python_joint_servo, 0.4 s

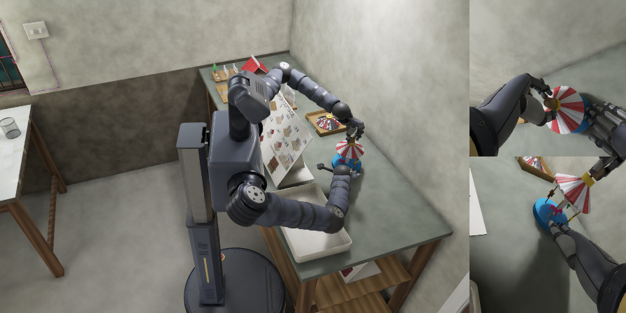R joints 61 -8 -91 62 -132 41 -158, 509 227 3, 3 4 -100, 53 85 5, 30, tips 55 104 74, 27 144 97, 4 154 102, -18 145 97, -40 123 85. L joints 99 64 -112 107 52 -72 89, 560 368 169, 1 0 -100, -82 -57 0, 33, tips 15 -23 124, 24 -71 125, 6 -70 125, -10 -40 66, -21 -39 59. Torso joints 716. Base. Camera 64 -945 1273, -3 74 -68, 100 1 -3
right.servo_j([1.057, -0.134, -1.585, 1.080, -2.299, 0.720, -2.760])
right.gripper.move(0.030)
right.move_thumb(0.055, 0.104, 0.074)
right.move_index(0.027, 0.144, 0.097)
right.move_middle(0.004, 0.154, 0.102)
right.move_ring(-0.018, 0.145, 0.097)
right.move_little(-0.040, 0.123, 0.085)
left.servo_j([1.735, 1.109, -1.947, 1.876, 0.902, -1.253, 1.557])
left.gripper.move(0.033)
left.move_thumb(0.015, -0.023, 0.124)
left.move_index(0.024, -0.071, 0.125)
left.move_middle(0.006, -0.070, 0.125)
left.move_ring(-0.010, -0.040, 0.066)
left.move_little(-0.021, -0.039, 0.059)
torso.move(0.716)
base.move(0.000, 0.000, 0.000)

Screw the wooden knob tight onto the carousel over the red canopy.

right.servo_j([1.067, -0.154, -1.590, 1.044, -2.245, 0.755, -2.797])
right.gripper.move(0.014)
right.move_middle(0.005, 0.139, 0.116)
right.move_ring(-0.018, 0.144, 0.098)
left.servo_j([1.695, 0.842, -1.907, 1.616, 1.132, -1.722, 2.229])
left.move_thumb(0.015, -0.024, 0.124)
left.move_middle(0.006, -0.071, 0.125)
left.move_ring(-0.010, -0.040, 0.065)
torso.move(0.713)
